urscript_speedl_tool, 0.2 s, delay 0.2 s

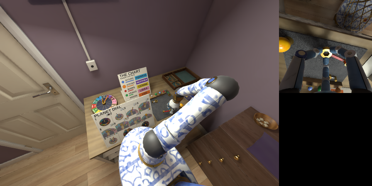R 295 757 441, 0 100 1, -99 0 -14, 22, tips 0 -17 146, 18 11 146, -16 11 146. Base. Camera 809, 0 76 65, 100 0 0

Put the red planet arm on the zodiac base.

speedl(in_tool([-0.001, 0.000, -0.039, 0.00, 0.00, 0.00]), a=5)
rq_move(241)
set_thumb([0.000, 0.000, 0.000])
set_index([0.000, 0.000, 0.000])
set_middle([0.000, 0.000, 0.000])
set_base([0.000, 0.000, 0.00])
